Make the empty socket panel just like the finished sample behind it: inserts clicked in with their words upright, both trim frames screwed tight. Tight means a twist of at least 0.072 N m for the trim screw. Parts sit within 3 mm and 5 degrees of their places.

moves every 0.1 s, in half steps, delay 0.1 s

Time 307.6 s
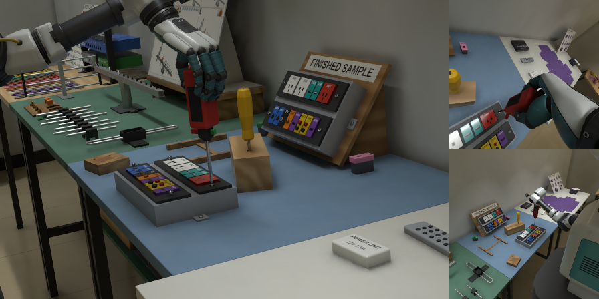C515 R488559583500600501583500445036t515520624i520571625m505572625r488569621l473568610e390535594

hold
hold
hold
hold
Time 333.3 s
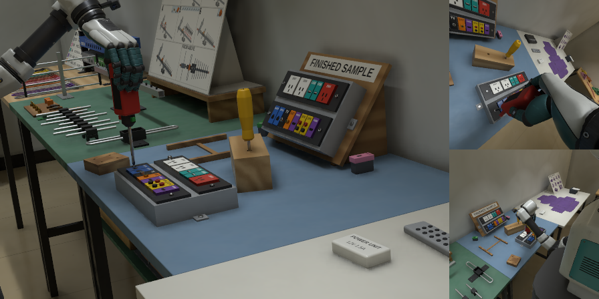C515 R445559630496600493583499445034t529523624i520573626m503570625r487563621l473568610e364557632

Rt498528491i500481495m500493498
Rr500499500
hold
hold
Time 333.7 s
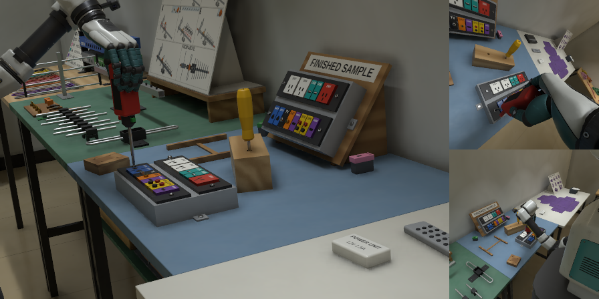C515 R445559630496600493584499445034t528523624i520574626m502570625r487564621l473568610e363557632

hold
Rt501527491r501500500
hold
Rt507529490i499482496m501490497r500498499
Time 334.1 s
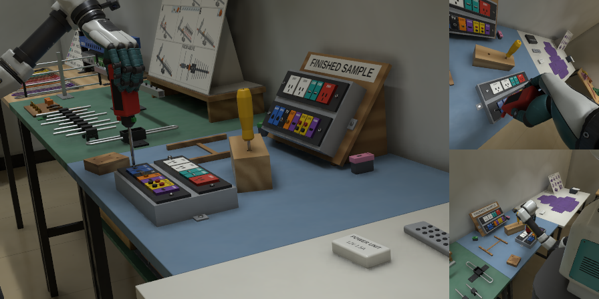C515 R445559630496600493584499446036t522522624i521573625m503573625r487566622l473568610e363557632

Rt510532489m500489497r500495498
Rt513534487m500487496
Rr500498499
Rt514533488r500499500
